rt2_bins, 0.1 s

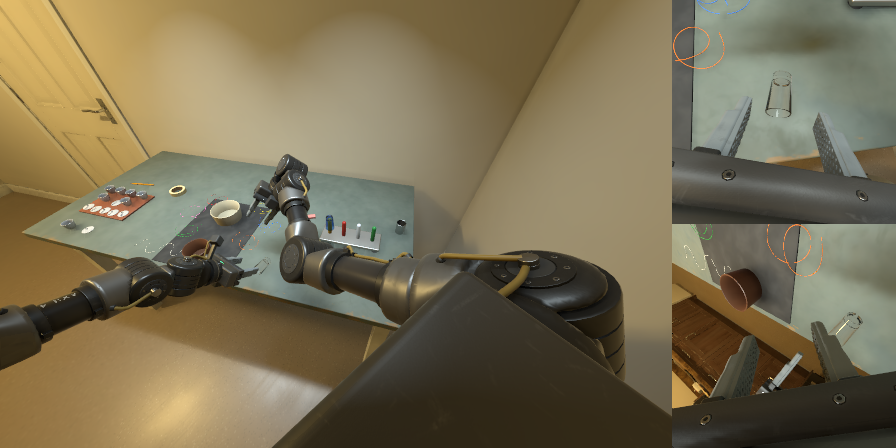R 718 -183 170, 24 60 -76, -41 -65 -64, 52. L 621 -78 89, 29 -65 -70, -93 -36 -6, 61. Camera 115 -50 685, 57 -44 -70, -61 -79 0

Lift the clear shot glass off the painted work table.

0 128 128 128 128 128 128 135 129 127 126 124 131 132 114
